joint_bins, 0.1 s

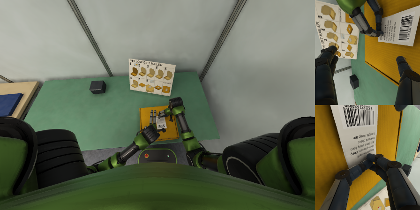R joints -16 -2 101 2 -98 -80, 421 -24 74, -7 67 -74, -9 73 67, 0, tips 0 2 142, 12 6 147, -12 7 147. L joints -54 -22 129 -12 -98 49, 356 29 163, 81 -3 -58, -58 3 -81, 126, tips 0 74 146, 12 -73 147, -12 -73 147. Torso joints 706. Base. Head 0 62. Camera 94 0 893, 47 0 -88, 0 -100 0

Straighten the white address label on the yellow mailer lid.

128 128 128 128 128 128 0 128 128 128 128 128 128 128 128 128 137 125 130 131 130 117 255 128 128 128 128 128 128 128 128 128 128 128 128 128 128 128
